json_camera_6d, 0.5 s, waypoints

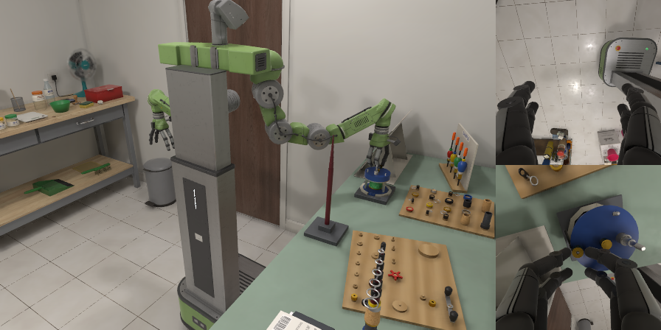R 584 -6 1656, 2 91 41, -73 29 -62, 19, tips 18 -18 147, 18 18 146, -18 18 147, -18 -18 147. L -459 -111 1963, 3 91 41, 77 24 -59, 126, tips 18 74 147, 18 -74 147, -18 -74 147, -18 74 147. Base. Camera 820, -3 -91 -41
{"right": {"position": [0.584, -0.006, 1.656], "rotation": [0.684, 0.284, -0.672, -0.729, 0.293, -0.618], "gripper": 0.019, "thumb": [0.018, -0.018, 0.147], "index": [0.018, 0.018, 0.146], "middle": [-0.018, 0.018, 0.147], "ring": [-0.018, -0.018, 0.147]}, "left": {"position": [-0.459, -0.111, 1.963], "rotation": [0.633, -0.333, 0.699, 0.773, 0.242, -0.586], "gripper": 0.126, "thumb": [0.018, 0.074, 0.147], "index": [0.018, -0.074, 0.147], "middle": [-0.018, -0.074, 0.147], "ring": [-0.018, 0.074, 0.147]}, "base": [0.000, 0.000, 0.000]}

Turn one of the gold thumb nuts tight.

{"right": {"position": [0.584, -0.006, 1.655], "rotation": [0.683, 0.284, -0.673, -0.730, 0.293, -0.617], "gripper": 0.011, "thumb": [0.018, -0.013, 0.147], "index": [0.018, 0.014, 0.146], "middle": [-0.018, 0.013, 0.147], "ring": [-0.018, -0.013, 0.147]}, "left": {"position": [-0.459, -0.111, 1.963], "rotation": [0.633, -0.332, 0.699, 0.774, 0.243, -0.585], "gripper": 0.126, "thumb": [0.018, 0.074, 0.147], "index": [0.018, -0.074, 0.147], "middle": [-0.018, -0.074, 0.147], "ring": [-0.018, 0.074, 0.147]}, "base": [0.000, 0.000, 0.000]}
